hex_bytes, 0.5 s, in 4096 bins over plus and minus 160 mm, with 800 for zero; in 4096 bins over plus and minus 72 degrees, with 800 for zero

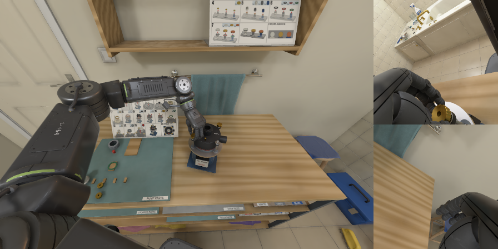R 477 231 146, 0 100 0, 31 0 95, 81, tips 13 -10 103, 18 89 104, 3 90 105, -11 90 102, -24 88 86. L 28 385 359, 0 100 0, -62 0 78, 17, tips 12 -25 104, 20 -54 105, 5 -53 105, -9 -36 47, -18 -35 43. Base. Head 18 42. Camera 614, 0 67 74, 100 0 0

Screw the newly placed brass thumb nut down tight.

800800800800800800000800800800800800800800800800800800800800800800800800800800800800B237F391384D80576781E7FA76D82A800800800800800800800800800800800
